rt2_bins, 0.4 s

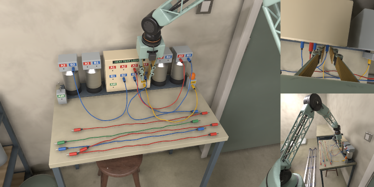R 483 -706 116, 0 -22 -97, -100 1 0, 23. Base. Camera 772 299 847, -20 -75 -63, -97 22 4

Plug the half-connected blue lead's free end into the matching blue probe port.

0 121 143 157 128 128 105 221 128 128 128
